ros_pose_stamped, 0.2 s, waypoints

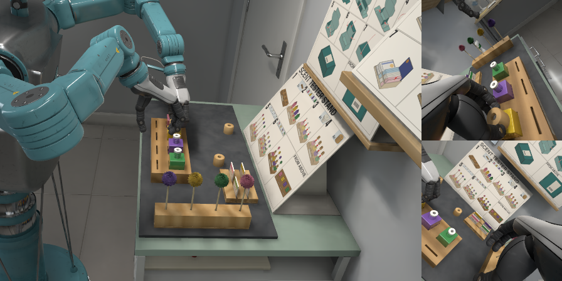R 420 -201 213, 0 0 -100, 100 6 0, 50, tips 15 14 124, 24 79 125, 7 79 125. L 483 37 98, 0 1 -100, -40 92 1, 23, tips 14 -28 124, 24 -66 125, 6 -66 125. Base. Camera 376 -1062 715, 17 84 -52, 98 -12 13
right_pose: {position: {x: 0.4200, y: -0.2005, z: 0.2129}, orientation: {x: 0.687, y: 0.727, z: -0.002, w: 0.002}}
right_gripper: {position: 0.0500}
right_thumb: {thumb_x: 0.0150, thumb_y: 0.0142, thumb_z: 0.1243}
right_index: {index_x: 0.0237, index_y: 0.0791, index_z: 0.1251}
right_middle: {middle_x: 0.0066, middle_y: 0.0792, middle_z: 0.1251}
left_pose: {position: {x: 0.4828, y: 0.0371, z: 0.0977}, orientation: {x: 0.203, y: -0.979, z: -0.003, w: 0.001}}
left_gripper: {position: 0.0231}
left_thumb: {thumb_x: 0.0143, thumb_y: -0.0279, thumb_z: 0.1241}
left_index: {index_x: 0.0244, index_y: -0.0659, index_z: 0.1254}
left_middle: {middle_x: 0.0062, middle_y: -0.0660, middle_z: 0.1245}
base: {forward: 0.0000, left: 0.0000, turn_left: 0.000}

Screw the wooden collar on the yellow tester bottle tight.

right_gripper: {position: 0.0504}
right_thumb: {thumb_x: 0.0150, thumb_y: 0.0143, thumb_z: 0.1243}
right_index: {index_x: 0.0237, index_y: 0.0792, index_z: 0.1251}
left_pose: {position: {x: 0.4833, y: 0.0358, z: 0.0967}, orientation: {x: 0.034, y: -0.999, z: -0.003, w: 0.000}}
left_gripper: {position: 0.0083}
left_thumb: {thumb_x: 0.0165, thumb_y: -0.0476, thumb_z: 0.1182}
left_index: {index_x: 0.0225, index_y: -0.0552, index_z: 0.1224}
left_middle: {middle_x: 0.0061, middle_y: -0.0580, middle_z: 0.1216}
